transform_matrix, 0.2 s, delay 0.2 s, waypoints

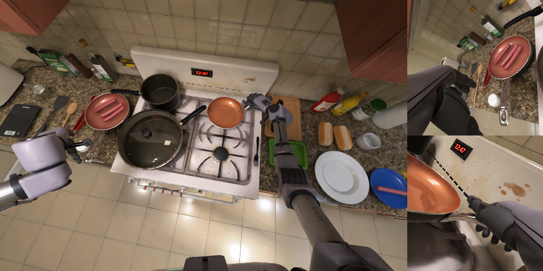R 679 -317 51, 35 14 -93, 84 39 38, 0, tips 64 96 79, 23 73 101, 5 75 107, -13 70 102, -32 62 88. L 401 465 295, -14 28 -95, -86 -51 -3, 96, tips 15 12 123, 26 -105 124, 5 -106 125, -16 -106 122, -40 -102 103. Base. Camera 216 -3 818, 36 -2 -93, -6 -100 0
right matrix: -0.417 0.840 0.348 0.679 0.909 0.392 0.142 -0.317 -0.017 0.375 -0.927 0.051; gripper: 0.000; thumb: 0.064 0.096 0.079; index: 0.023 0.073 0.101; middle: 0.005 0.075 0.107; ring: -0.013 0.070 0.102; little: -0.032 0.062 0.088
left matrix: 0.491 -0.860 -0.135 0.401 -0.813 -0.509 0.284 0.465 -0.313 -0.030 -0.949 0.295; gripper: 0.096; thumb: 0.015 0.012 0.123; index: 0.026 -0.105 0.124; middle: 0.005 -0.106 0.125; ring: -0.016 -0.106 0.122; little: -0.040 -0.102 0.103
base: 0.000 0.000 0.000

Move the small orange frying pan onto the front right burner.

right matrix: -0.417 0.840 0.348 0.679 0.909 0.393 0.143 -0.317 -0.017 0.375 -0.927 0.052; thumb: 0.065 0.096 0.079; index: 0.024 0.072 0.101; ring: -0.014 0.070 0.101; little: -0.032 0.062 0.087
left matrix: 0.488 -0.863 -0.134 0.401 -0.816 -0.505 0.282 0.465 -0.310 -0.029 -0.950 0.295
